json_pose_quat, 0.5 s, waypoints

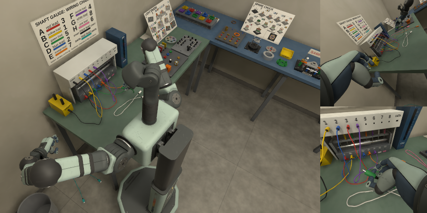R 453 -250 1023, 29 67 -69, 81 -55 -19, 2, tips 14 28 90, 16 48 91, 6 38 53, -8 36 47. L 393 301 1102, 5 -41 -91, -67 66 -34, 14, tips 14 -21 90, 14 -58 91, 6 -37 62, -8 -34 55. Base. Camera -255 452 2106, 31 -54 -79, -81 -59 8
{"right": {"position": [0.453, -0.250, 1.023], "rotation": [0.258, -0.828, -0.397, -0.300], "gripper": 0.002, "thumb": [0.014, 0.028, 0.090], "index": [0.016, 0.048, 0.091], "middle": [0.006, 0.038, 0.053], "ring": [-0.008, 0.036, 0.047]}, "left": {"position": [0.393, 0.301, 1.102], "rotation": [0.055, 0.354, -0.911, 0.206], "gripper": 0.014, "thumb": [0.014, -0.021, 0.090], "index": [0.014, -0.058, 0.091], "middle": [0.006, -0.037, 0.062], "ring": [-0.008, -0.034, 0.055]}, "base": [0.000, 0.000, 0.000]}

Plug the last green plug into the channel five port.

{"right": {"position": [0.530, -0.288, 1.075], "rotation": [0.290, -0.904, -0.104, -0.296], "gripper": 0.000, "thumb": [0.016, 0.043, 0.082], "index": [0.018, 0.034, 0.082]}, "left": {"position": [0.394, 0.302, 1.102], "gripper": 0.013, "middle": [0.006, -0.036, 0.062], "ring": [-0.009, -0.034, 0.056]}}
